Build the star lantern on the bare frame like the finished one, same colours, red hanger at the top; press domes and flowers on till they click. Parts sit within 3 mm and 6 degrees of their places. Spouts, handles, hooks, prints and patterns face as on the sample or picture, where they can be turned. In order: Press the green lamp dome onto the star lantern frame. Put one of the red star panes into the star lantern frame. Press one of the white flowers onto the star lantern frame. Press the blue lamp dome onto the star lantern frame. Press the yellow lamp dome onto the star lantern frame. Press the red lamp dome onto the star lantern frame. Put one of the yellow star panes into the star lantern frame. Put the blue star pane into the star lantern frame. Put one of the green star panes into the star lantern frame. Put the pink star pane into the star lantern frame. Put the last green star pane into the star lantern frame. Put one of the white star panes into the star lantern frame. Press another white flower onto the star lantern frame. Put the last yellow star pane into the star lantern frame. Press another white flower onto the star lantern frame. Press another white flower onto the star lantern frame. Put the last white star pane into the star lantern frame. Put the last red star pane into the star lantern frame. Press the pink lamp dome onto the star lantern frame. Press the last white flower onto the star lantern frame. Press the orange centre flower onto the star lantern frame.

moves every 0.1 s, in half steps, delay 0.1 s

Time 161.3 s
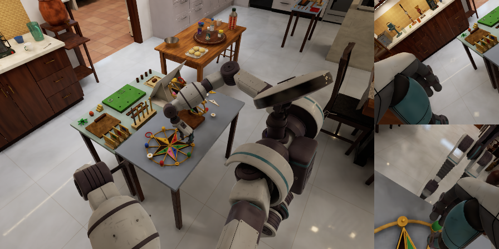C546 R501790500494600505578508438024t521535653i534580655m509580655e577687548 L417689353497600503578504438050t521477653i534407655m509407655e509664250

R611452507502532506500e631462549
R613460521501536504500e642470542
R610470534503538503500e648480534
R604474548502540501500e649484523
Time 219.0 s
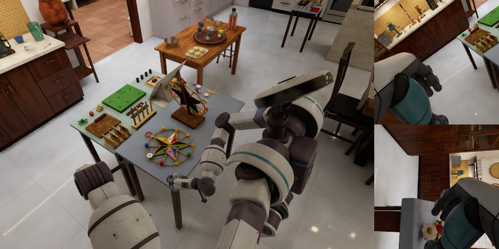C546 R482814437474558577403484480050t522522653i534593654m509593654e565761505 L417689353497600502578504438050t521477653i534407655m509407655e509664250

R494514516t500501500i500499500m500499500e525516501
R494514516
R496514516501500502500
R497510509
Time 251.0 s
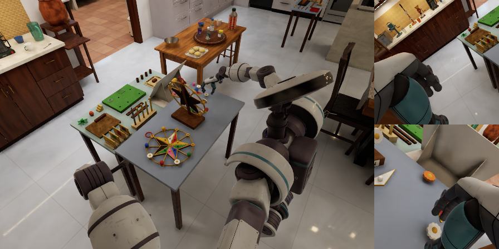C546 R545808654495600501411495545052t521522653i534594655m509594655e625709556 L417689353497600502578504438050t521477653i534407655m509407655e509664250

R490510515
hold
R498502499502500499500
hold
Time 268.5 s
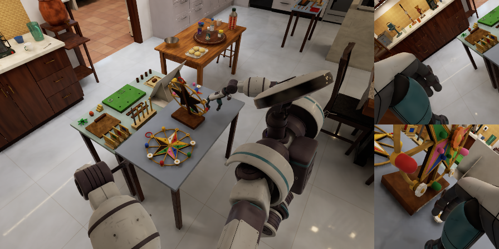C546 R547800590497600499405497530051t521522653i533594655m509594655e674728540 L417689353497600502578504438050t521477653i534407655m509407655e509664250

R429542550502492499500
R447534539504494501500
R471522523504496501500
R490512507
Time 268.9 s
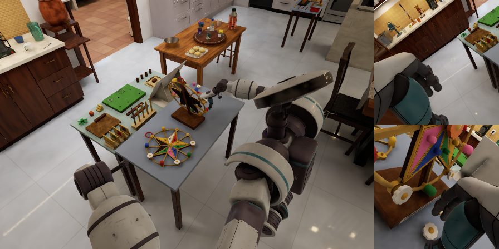C546 R534808600497600500403497524051t521522653i533594655m509594655e658738540 L416689353497600502578504438050t521477653i534407655m509407655e509664250

hold
hold
hold
hold
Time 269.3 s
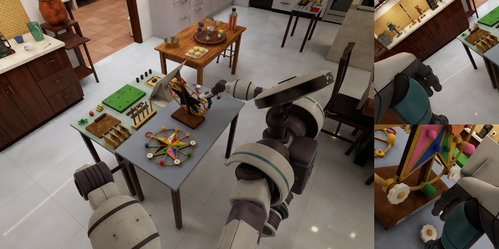C546 R534809600496600500403496524051t521522653i533594655m509594655e658738540 L417689353497600502578504438050t521477653i534407655m509407655e509664250

R499514502
R499528502
R498536501
R500532500
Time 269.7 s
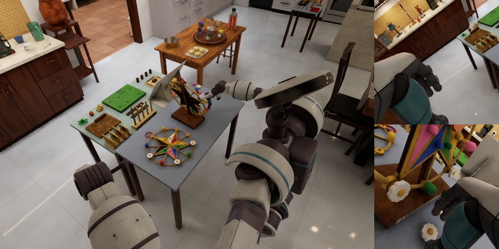C546 R533813600497600500403497524051t521522653i533594655m509594655e657741540 L417689353497600502578504438050t521477653i534407655m509407655e509664250

R501526502
R501520502
hold
hold
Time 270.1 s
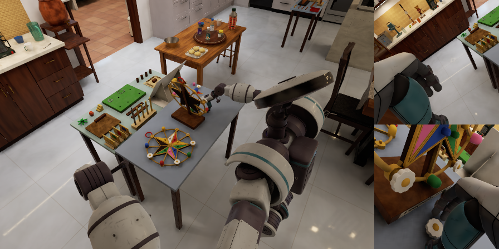C546 R533817601496600500403496524051t521522653i533594655m509594655e656742539 L417689353497600502578504438050t521477653i534407655m509407655e509664250

hold
Rt500504500i500496500m500496500
Rt500506500i500495500m500495500
Ri500495500m500495500
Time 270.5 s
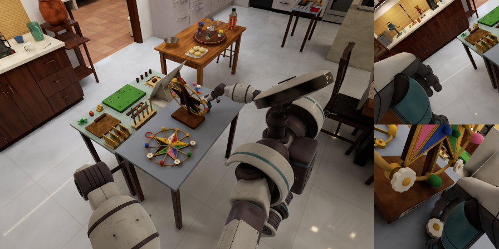C546 R533817600496600501403496524045t521525653i533591655m509591655e656742539 L417689353497600502578504438050t521477653i534407655m509407655e509664250

Rt500504500i500494500m500495500
Rt500504500i500495500m500495500
Ri500494500m500495500
Rt500504500i500494500m500495500
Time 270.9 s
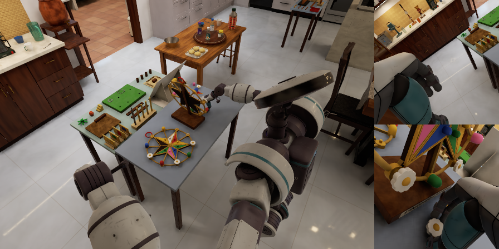C546 R533817600496600501403496524034t521530653i533584655m509584655e656742539 L417689353497600502578504438050t521477653i534407655m509407655e509664250

Rt500499500i500499500m500495500
Rt500501500i500498500m500499500
R500502500t501512497i499493498m500496498
Rt502523494i499489497m500492496
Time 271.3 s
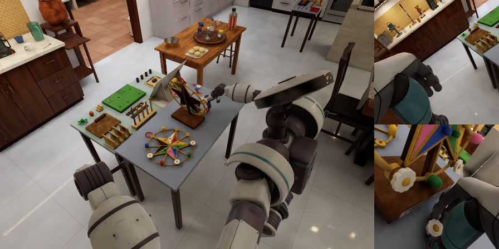C546 R533817600496600501403496524032t521530653i534582655m509582655e656742539 L417689353497600502578504438050t521477653i534407655m509407655e509664250

Ri499489497
Rt502522495i499488497m499491497
hold
hold
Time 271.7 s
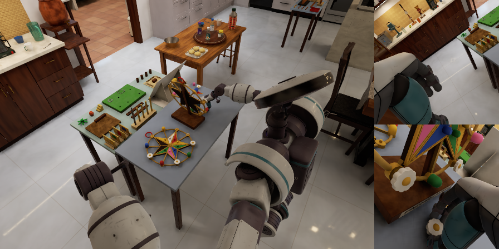C546 R533817600496600501403496524029t521532653i535582655m508581654e656742539 L417689353497600502578504438050t521477653i534407655m509407655e509664250

Rt502523494i498487496m500490496
hold
R500492500t502524493
R501480498t503525493i497487496
R512460490501504502500i497486496m500489496
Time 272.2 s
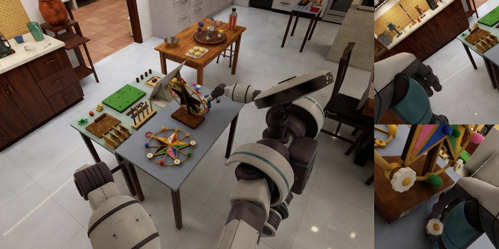C546 R533817600496600500403496524029t521532653i535581655m509581654e656742539 L417689353497600502578504438050t521477653i534407655m509407655e509664250

R528444475501508502500t503526493
R550436458501514504500t503526492
R564436441501520504500t503529491i498484495m499488495
R571444429502522506500
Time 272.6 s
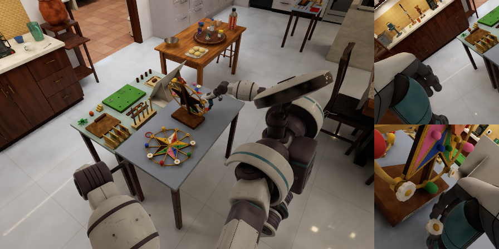C546 R540805595495600502405494531029t521532653i534582655m509581654e672732539 L417689353497600502578504438050t521477653i534407655m509407655e509664250

R571450423502522506500i497484495
R568462419500520506500e586382495
R564470419500520506500e568372499
R558480414501520504500e552376499
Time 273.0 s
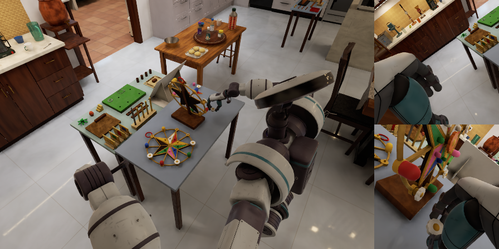C546 R554796579491599505411490545028t521532653i534582655m509581654e691709537 L417689353497600502578504438050t521477653i534407655m509407655e509664250

R551488406501518504500e535392498
R540502396499516504500
R523514393499512504500
R502526393501512502500
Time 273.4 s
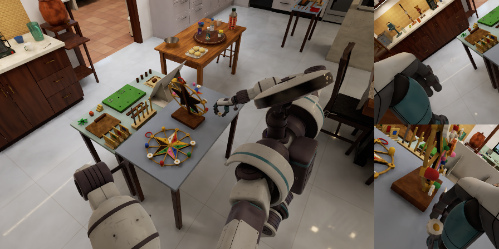C546 R564794560488599508418486556028t521532653i534582655m509581654e696693537 L417689353497600502578504438050t521477653i534407655m509407655e509664250

R476530399501514502500
R453528412501516502500
R437522427502516501500
R428514440502518501500
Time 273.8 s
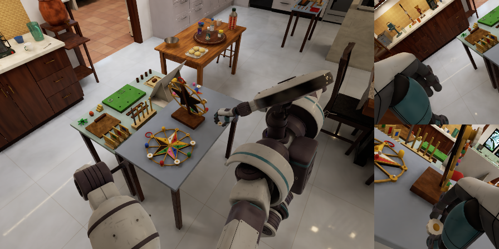C546 R558800540488599510424484563028t521532653i534582655m509581654e695721530 L417689353497600502578504438050t521477653i534407655m509407655e509664250

R417508452502522501500e428668461
R410504464502524501500
R400502478500526500500
R392502488499528498500
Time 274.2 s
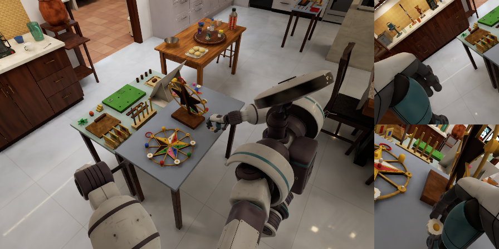C546 R541801531489598513435483574028t521532653i534582655m509581654e676753522 L417689353497600502578504438050t521477653i534407655m509407655e509664250

R386500502498532499500
R385500513497532497500e339590470
R386502525497532497500e341564478
R389502535497532497500e344544481
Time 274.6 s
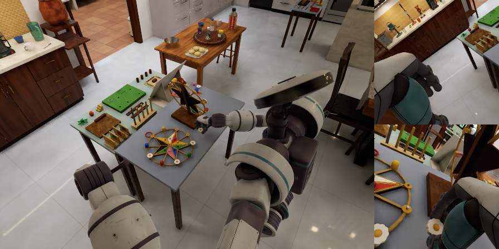C546 R518801531493599512453486587028t521532653i534582655m509581654e644773516 L417689353497600502578504438050t521477653i534407655m509407655e509664250

R394506542493532498500e351530482
R396504550493532498500e356516484
R397510555493530498500e358512471
R400516557493530498500
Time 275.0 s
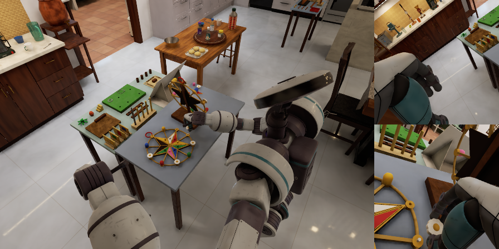C546 R497802539498600508473492596028t521532653i534582655m509581654e614778511 L417689353497600502578504438050t521477653i534407655m509407655e509664250

R413522553494526500500m500489496
R434528545496522499500
R461532530498514501500
R482532518
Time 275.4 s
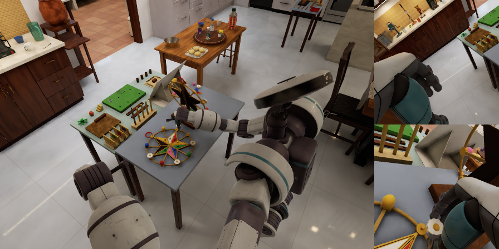C546 R480807548501600503490497599029t521532653i534582655m509581654e594776506 L416689353497600502578504438050t521477653i534407655m509407655e509664250

R498526509
hold
hold
hold
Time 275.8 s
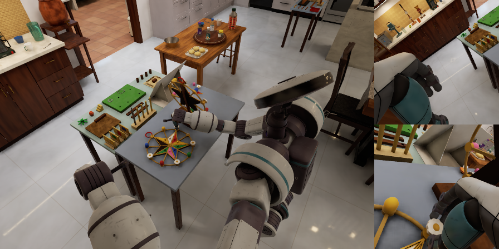C546 R479810549501600503491497600029t521532653i534582655m509581654e594777506 L417689353497600502578504438050t521477653i534407655m509407655e509664250

hold
R501502502498502501500
R502502501499502502500
R502504501499502502500
